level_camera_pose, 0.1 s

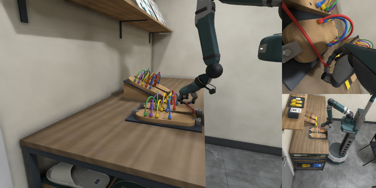R 253 280 893, 9 91 40, -98 1 20, 3, tips 19 32 107, 20 55 109, 7 45 63. Base. Camera 307, 0 25 97, 100 -1 0
R563570473509591540402501520003t500500500i500500500m500500500 B500500500

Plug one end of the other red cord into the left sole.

R564566473509591540402501520014t499491501i499513499m500499503
